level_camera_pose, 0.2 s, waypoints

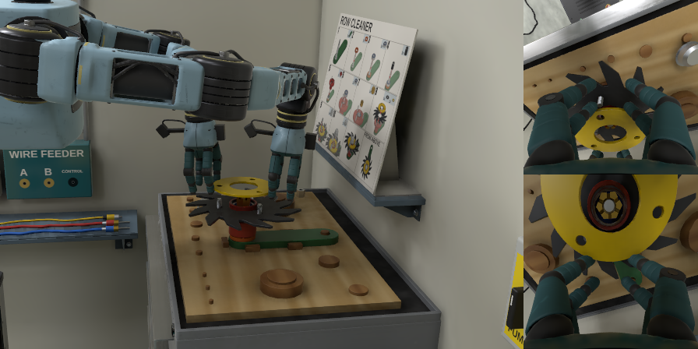R 58 419 1245, -7 100 1, 15 0 99, 41, tips 18 -27 131, 19 30 131, -19 23 131, -19 -24 130. L -103 420 1268, 8 100 -1, 15 0 99, 36, tips 19 26 131, 19 -26 131, -19 -27 131, -19 27 131. Base. Camera 563, 1 30 95, 100 -4 0
R514605561493600501515500599041t500500500i500500500m500500500r500500500 L474605567508600499515500599036t500500500i500500500m500500500r500500500 B500500500

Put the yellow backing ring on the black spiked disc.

R513605562492600501514500599025t501503499i500492499m500497499r500503500 L475605567509600499514500599036m500508498r500493499
